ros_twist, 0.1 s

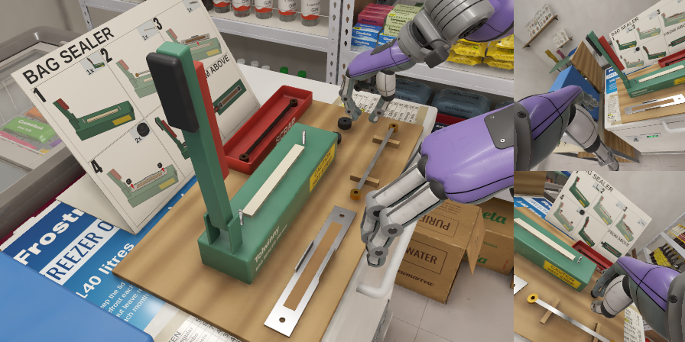R 517 -308 111, 1 0 -100, 93 -37 1, 15, tips 15 32 124, 23 62 125, 7 62 126, -10 40 66. L 482 105 274, 0 0 -100, -100 0 0, 96, tips 15 12 123, 21 -106 124, 4 -106 125, -13 -107 122. Camera 587 360 556, 14 -74 -66, -99 -14 -6

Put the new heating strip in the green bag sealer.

right_twist: {linear: {x: -0.079, y: 0.032, z: -0.147}, angular: {x: 0.00, y: 0.00, z: 0.00}}
right_gripper: {position: 0.016}
right_thumb: {thumb_x: 0.000, thumb_y: 0.000, thumb_z: 0.000}
right_index: {index_x: 0.000, index_y: 0.000, index_z: 0.000}
right_middle: {middle_x: 0.000, middle_y: 0.000, middle_z: 0.000}
right_ring: {ring_x: 0.000, ring_y: 0.000, ring_z: 0.000}
left_twist: {linear: {x: 0.000, y: 0.000, z: 0.000}, angular: {x: 0.00, y: 0.00, z: 0.00}}
left_gripper: {position: 0.096}
left_thumb: {thumb_x: 0.000, thumb_y: 0.000, thumb_z: 0.000}
left_index: {index_x: 0.000, index_y: 0.000, index_z: 0.000}
left_middle: {middle_x: 0.000, middle_y: 0.000, middle_z: 0.000}
left_ring: {ring_x: 0.000, ring_y: 0.000, ring_z: 0.000}
